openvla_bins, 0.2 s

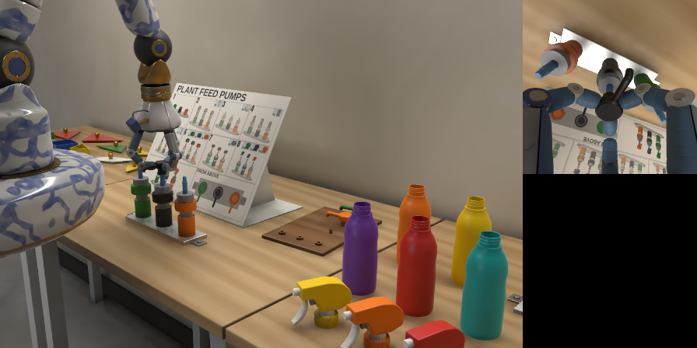R -207 -7 1176, 2 96 29, -64 -21 74, 22, tips 0 -20 128, 16 9 128, -17 10 129. Base. Camera 435, -1 -96 -27

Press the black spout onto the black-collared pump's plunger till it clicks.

128 127 127 128 128 129 12 128 129 128 128 128 128 128 128 128 128 128 128
